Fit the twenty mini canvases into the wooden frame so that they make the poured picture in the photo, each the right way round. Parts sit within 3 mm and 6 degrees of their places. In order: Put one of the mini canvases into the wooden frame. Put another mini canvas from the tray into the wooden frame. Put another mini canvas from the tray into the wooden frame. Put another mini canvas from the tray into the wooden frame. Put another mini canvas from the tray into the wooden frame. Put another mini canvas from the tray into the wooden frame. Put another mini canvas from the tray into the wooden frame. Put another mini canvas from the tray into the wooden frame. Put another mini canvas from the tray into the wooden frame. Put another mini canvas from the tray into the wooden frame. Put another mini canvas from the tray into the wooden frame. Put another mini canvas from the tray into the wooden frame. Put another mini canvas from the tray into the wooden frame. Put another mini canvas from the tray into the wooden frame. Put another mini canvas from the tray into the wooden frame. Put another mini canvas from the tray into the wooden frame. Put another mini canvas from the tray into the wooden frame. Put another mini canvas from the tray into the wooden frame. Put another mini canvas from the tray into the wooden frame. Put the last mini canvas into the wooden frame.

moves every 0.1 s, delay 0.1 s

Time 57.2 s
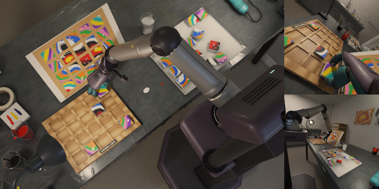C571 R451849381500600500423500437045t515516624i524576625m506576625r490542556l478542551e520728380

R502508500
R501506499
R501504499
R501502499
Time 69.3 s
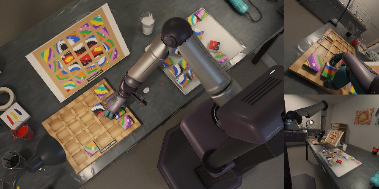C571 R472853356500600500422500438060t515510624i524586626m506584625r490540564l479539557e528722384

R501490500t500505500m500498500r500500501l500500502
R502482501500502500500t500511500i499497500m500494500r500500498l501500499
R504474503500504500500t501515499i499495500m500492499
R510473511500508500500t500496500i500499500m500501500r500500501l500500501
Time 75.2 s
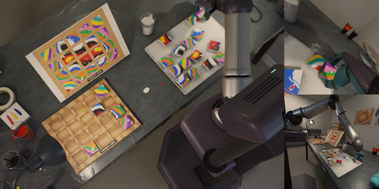C571 R576854491500600500436500577057t515511625i524583626m506583625r490540566l478539560e582734418

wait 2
Rt500505500i500495500m500495500
hold
Rm500495500
Rt500504500i500495500m500495500
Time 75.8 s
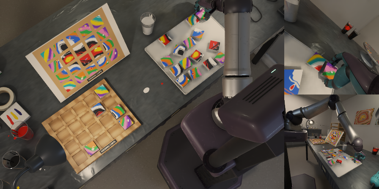C571 R576854491500600500437500577049t515515625i524579626m506579625r490540566l479539560e582734418

Rt500504500i500494500m500495500
Rt500499500i500498500m500501500
Rt500506499i500498499m500499499l500500499
Rt501512498i499496499m500496499r500500497l500500497
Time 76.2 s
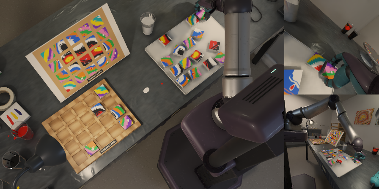C571 R576854491500600500437500577048t515514625i524577626m506577625r490540566l478539560e582734418

R500498499t501516498i499494499m500493499l501500497
R500492499i499493499m500493499r500500497
R500485499500501500500t501515498i499491499m500492498r500500497l501501498
R498476497500503500500l501500498
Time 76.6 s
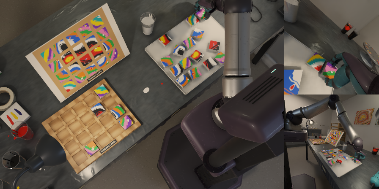C571 R576851491500600500437500578045t515516624i523577625m507577625r490540562l479540556e582733417

R494471493500506500500r500500497l500500498
R484473483500510500500r500500497l500500498e491468482
R472479472500514500500
R462486461500516500500i500492499r500501497l500501498
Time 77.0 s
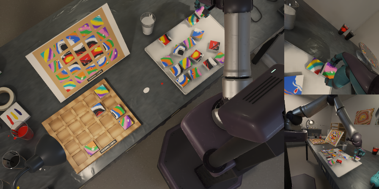C571 R570843485500600500447500585045t515516624i523576625m507576625r490540559l479540554e579723412

R455491453500516500500e475469476
R453496448499516500500e453475474
R451499446499516499500r500501499l500501498
R451500447499517499500
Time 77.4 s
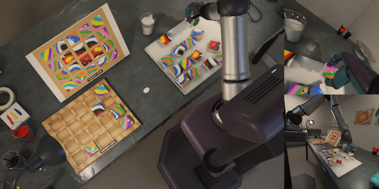C571 R554842469500600499463500593045t515516624i524576625m507577625r490541557l478541552e566714403

R451499448500517499500
R452498449500517500500r499501499
R452498448500517500500
R451499448500517500500
